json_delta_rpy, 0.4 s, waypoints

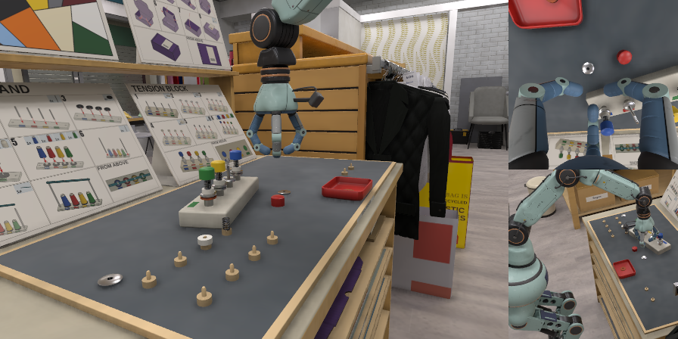R 539 -144 95, 0 0 -100, 56 83 0, 34, tips 0 -25 132, 22 13 132, -21 12 132. Base. Camera 228 502 221, 48 -85 -21, -87 -49 -4

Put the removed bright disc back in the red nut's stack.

{"arm": {"position": {"x": -10.4, "y": -11.8, "z": -64.7}, "rotation": {"roll": 0.2, "pitch": 0.0, "yaw": -19.1}, "thumb": {"thumb_x": 0.0, "thumb_y": -0.7, "thumb_z": 0.0}, "index": {"index_x": -0.5, "index_y": -0.6, "index_z": -0.1}, "middle": {"middle_x": -0.1, "middle_y": 0.0, "middle_z": -0.1}}, "base": {"forward": -0.2, "left": 0.1, "turn_left": 0.0}}
